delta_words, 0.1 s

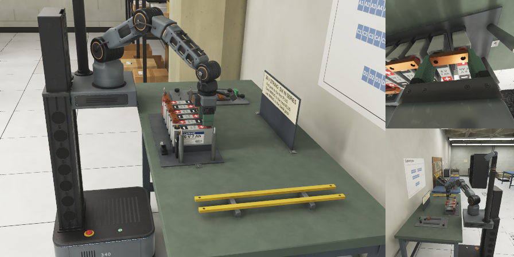R 73 618 1412, 0 100 0, 18 0 -98, 69. Base. Camera 739, 2 42 91, 100 -4 0

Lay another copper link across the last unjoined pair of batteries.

R down 2 tipaway 0 close 10 B500500500
